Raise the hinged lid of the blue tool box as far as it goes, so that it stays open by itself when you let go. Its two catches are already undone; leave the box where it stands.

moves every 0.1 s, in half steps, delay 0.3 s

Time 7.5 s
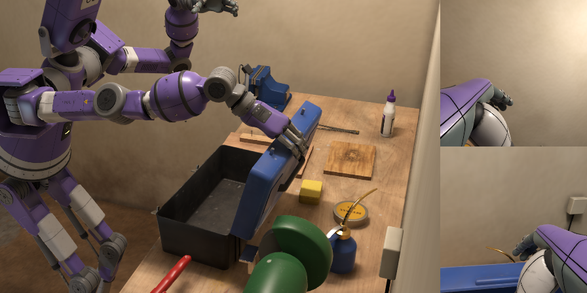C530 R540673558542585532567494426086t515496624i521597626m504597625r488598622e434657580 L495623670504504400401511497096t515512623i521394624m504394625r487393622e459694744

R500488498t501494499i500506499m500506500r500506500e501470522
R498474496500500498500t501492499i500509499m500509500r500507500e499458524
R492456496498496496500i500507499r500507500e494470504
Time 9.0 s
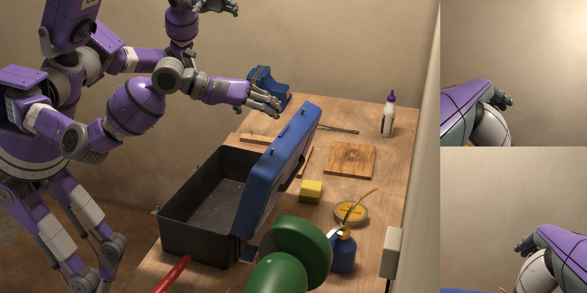C530 R518646551562571533574461446096t515488623i521605624m504606625r487607622e414673553 L495623670504505400401511497096t515512623i521394624m504394625r487393622e459694744

R462502499502498500500
R480502501
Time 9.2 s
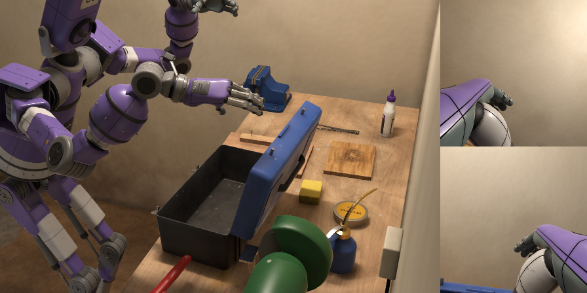C530 R507645551564569534574455450096t515488623i521605624m504606625r487607622e404679545 L495623670504505400401511497096t515512623i521394624m504394625r487393622e459694744

hold
R500500500500498500500
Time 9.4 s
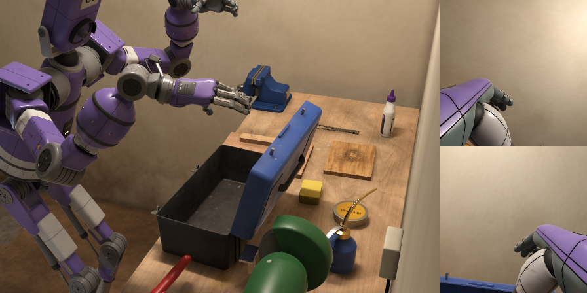C530 R502645551564568534574455451096t515488623i521605624m504606625r487607622e402679544 L495623670504505400401511497096t515512623i521394624m504394625r487393622e459694744

hold
hold
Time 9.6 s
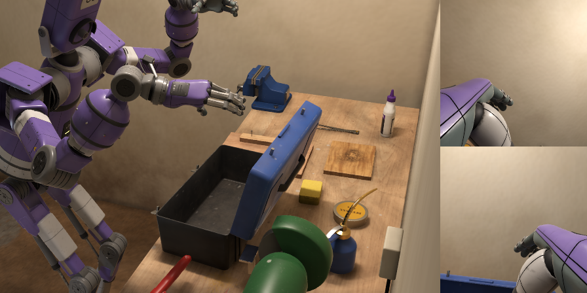C530 R499645551564568535574455451096t515488623i521605624m504606625r487607622e400680543 L495623670504504400401511497096t515512623i521394624m504394625r487393622e459694744

hold
hold
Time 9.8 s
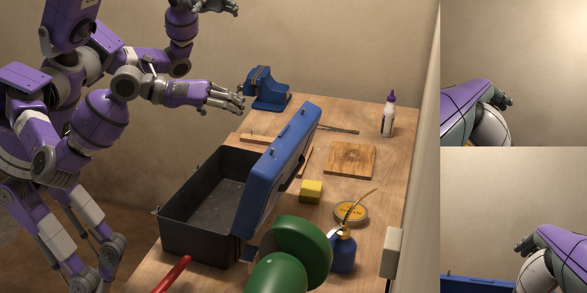C530 R499645551564568535575455451096t515488623i521605624m504606625r487607622e400680543 L495623670504504400401511497096t515512623i521394624m504394625r487393622e459694744

hold
hold
